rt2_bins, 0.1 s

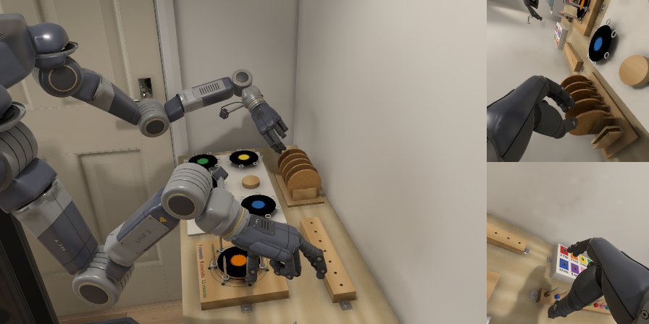R 539 -335 179, 20 -6 -98, 95 -22 21, 96, tips 15 -12 123, 23 106 124, 6 107 125, -10 40 66, -21 39 59. L 665 231 119, 56 -17 -81, 10 99 -14, 15, tips 15 -32 125, 24 -62 125, 6 -62 125, -10 -40 66, -21 -39 60. Base. Camera 402 -830 704, 12 86 -50, 99 -15 -3

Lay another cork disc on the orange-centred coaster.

0 128 128 128 128 128 128 0 128 128 128 128 128 128 128 128 128 128 128 128 128 128 128 129 128 125 128 128 128 215 128 128 128 128 128 128 128 128 128 128 128 128 128 128 128 128 128 128
